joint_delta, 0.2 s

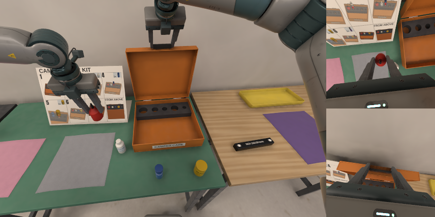R joints 112 16 -87 90 -107 84 -111, 741 4 373, 64 7 -76, 11 -99 0, 80. L joints 132 52 -125 128 -82 72 -105, 514 279 194, 20 2 -98, 11 -99 0, 41. Torso joints 632. Base. Head 0 44. Camera 137 1 562, 72 0 -69, 0 -100 0

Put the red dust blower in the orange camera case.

R485472491414481465448497 L501501500500501500499499 B500500500 E499499
